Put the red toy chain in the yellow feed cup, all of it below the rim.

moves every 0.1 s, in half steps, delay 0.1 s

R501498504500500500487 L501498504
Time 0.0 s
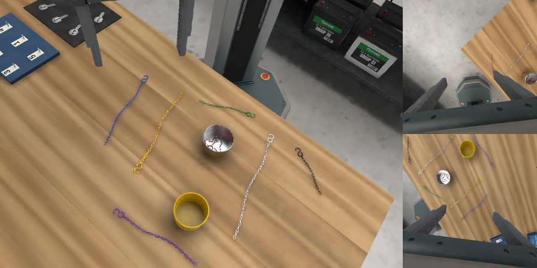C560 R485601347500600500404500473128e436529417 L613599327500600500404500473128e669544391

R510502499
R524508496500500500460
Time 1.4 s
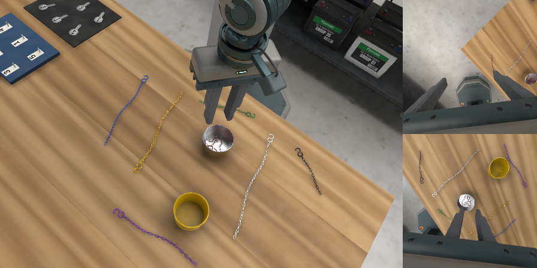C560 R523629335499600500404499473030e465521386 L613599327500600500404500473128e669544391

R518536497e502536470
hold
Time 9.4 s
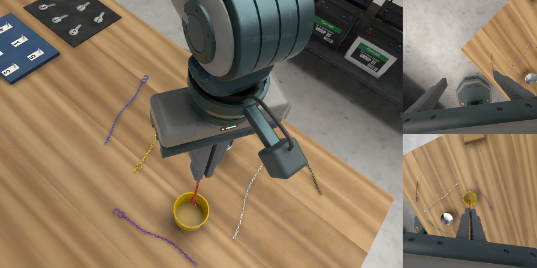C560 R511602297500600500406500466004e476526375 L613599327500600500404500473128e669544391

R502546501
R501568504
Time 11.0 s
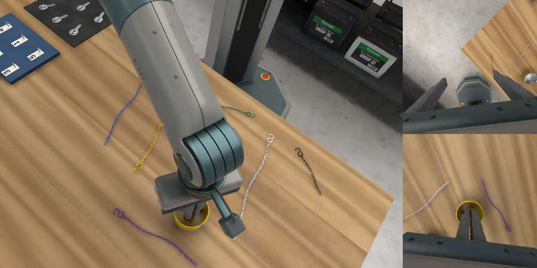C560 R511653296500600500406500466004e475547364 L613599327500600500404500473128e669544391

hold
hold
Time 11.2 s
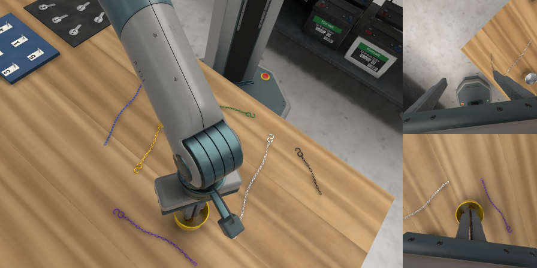C560 R511654296500600500406500466004e475547364 L613599327500600500404500473128e669544391

R501498504500500500516
hold
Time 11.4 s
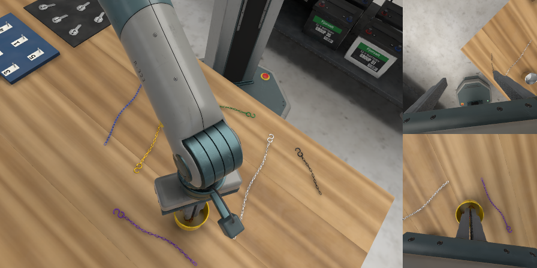C560 R511654296500600500406500466006e475547364 L613599327500600500404500473128e669544391

hold
hold
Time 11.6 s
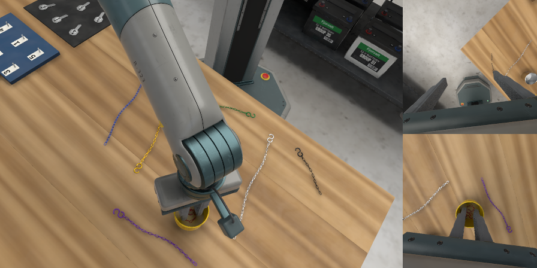C560 R511654296500600500406500466020e475547364 L613599327500600500404500473128e669544391

R502494501
R502484501
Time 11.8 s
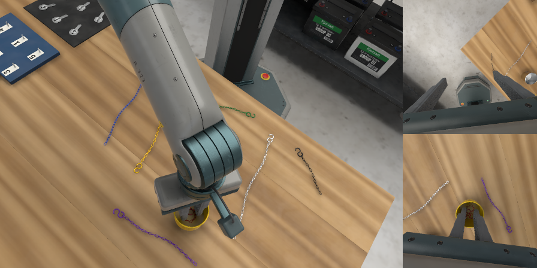C560 R511654296500600500406500466020e475547364 L613599327500600500404500473128e669544391

R502466501
R501438502
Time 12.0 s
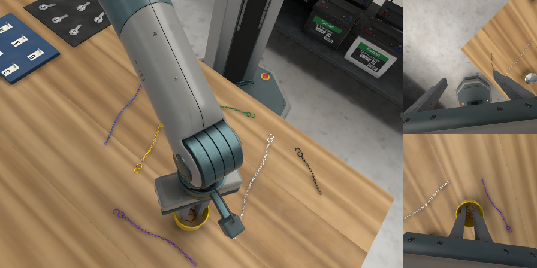C560 R511653296500600500406500466020e475547364 L613599327500600500404500473128e669544391

R501412504
R502392499
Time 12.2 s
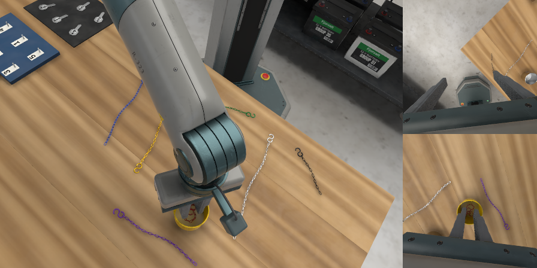C560 R511648296500600500406500466020e475545365 L613599327500600500404500473128e669544391

R503384497500500500540
R504382493501500502540
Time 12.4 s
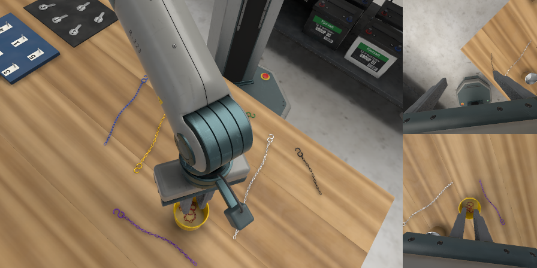C560 R511639296500600500406500466020e474542367 L613599327500600500404500473128e669544391

R506388492501500502540
R507410494501500502540
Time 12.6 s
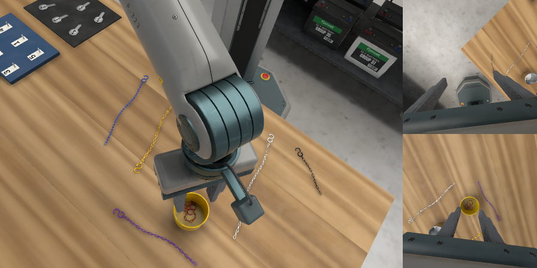C560 R512630295500600500406500466060e474538368 L613599327500600500404500473128e669544391

R505434496500500500540
R504462499500500500540
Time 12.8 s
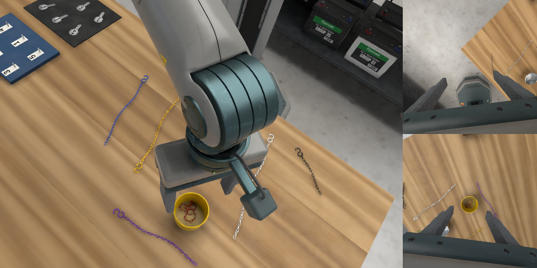C560 R512623294500600500406500466099e476535369 L613599327500600500404500473128e669544391

hold
R501492502
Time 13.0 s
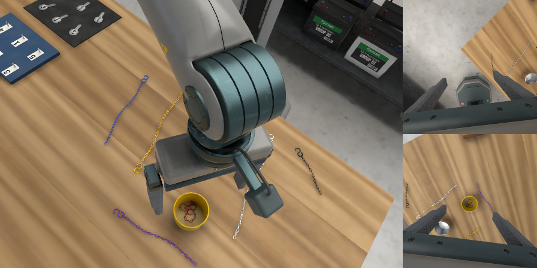C560 R512620294500600500406500466128e476533370 L613599327500600500404500473128e669544391

hold
hold
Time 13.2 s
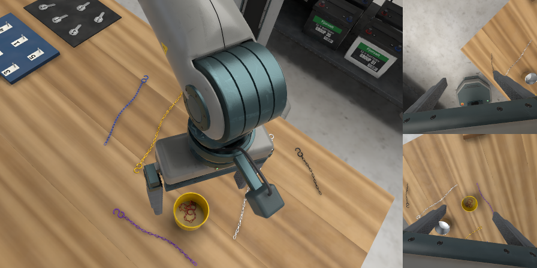C560 R512620294500600500406500466128e476533370 L613599327500600500404500473128e669544391

hold
hold
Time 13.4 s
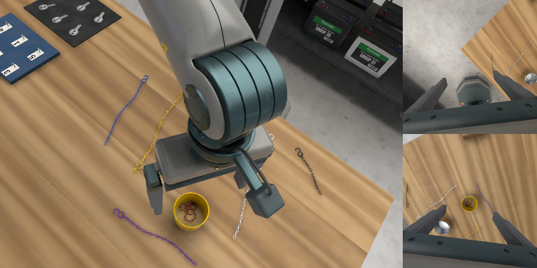C560 R512619294500600500406500466128e476533370 L613599327500600500404500473128e669544391

hold
hold
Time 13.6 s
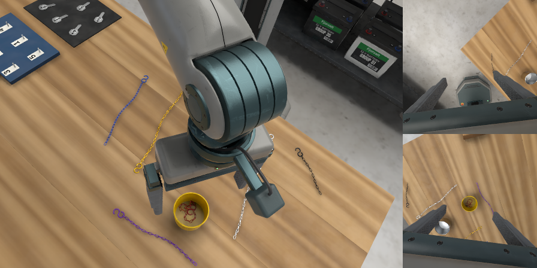C560 R512619294500600500406500466128e476533370 L613599327500600500404500473128e669544391

hold
hold
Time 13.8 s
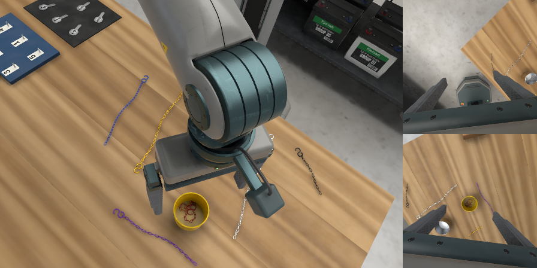C560 R512619294500600500406500466128e476533370 L613599327500600500404500473128e669544391

done
